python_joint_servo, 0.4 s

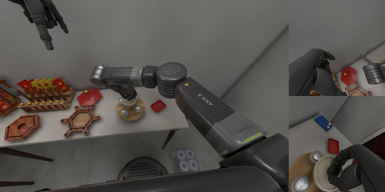R joints 85 -14 -101 56 74 -112 151, 471 50 165, 0 0 -100, 13 -99 0, 22, tips 18 28 124, 23 67 126, 6 64 125, -10 43 56, -22 42 51. L joints 106 46 -57 104 79 -110 52, 439 224 524, 0 0 -100, -100 0 0, 72, tips 15 12 123, 15 -105 124, 6 -43 74, -10 -40 66, -21 -39 60. Torso joints 348. Base. Head -6 50. Camera 73 -5 655, 63 -7 -78, -10 -99 0
right.servo_j([1.488, -0.245, -1.755, 0.981, 1.289, -1.959, 2.639])
right.gripper.move(0.022)
right.move_thumb(0.018, 0.028, 0.124)
right.move_index(0.023, 0.067, 0.126)
right.move_middle(0.006, 0.064, 0.125)
right.move_ring(-0.010, 0.043, 0.056)
right.move_little(-0.022, 0.042, 0.051)
left.servo_j([1.857, 0.809, -0.994, 1.817, 1.387, -1.917, 0.904])
left.gripper.move(0.072)
left.move_thumb(0.015, 0.012, 0.123)
left.move_index(0.015, -0.105, 0.124)
left.move_middle(0.006, -0.043, 0.074)
left.move_ring(-0.010, -0.040, 0.066)
left.move_little(-0.021, -0.039, 0.060)
torso.move(0.348)
base.move(0.000, 0.000, 0.000)
head.move(-0.100, 0.876)

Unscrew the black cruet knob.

right.servo_j([1.490, -0.160, -1.746, 1.202, 1.139, -1.900, 2.450])
right.gripper.move(0.007)
right.move_thumb(0.016, 0.059, 0.112)
right.move_index(0.021, 0.049, 0.120)
right.move_middle(0.005, 0.050, 0.120)
right.move_ring(-0.011, 0.042, 0.056)
left.servo_j([1.858, 0.808, -0.994, 1.812, 1.386, -1.916, 0.900])
left.move_index(0.015, -0.106, 0.124)
torso.move(0.347)
head.move(-0.099, 0.874)
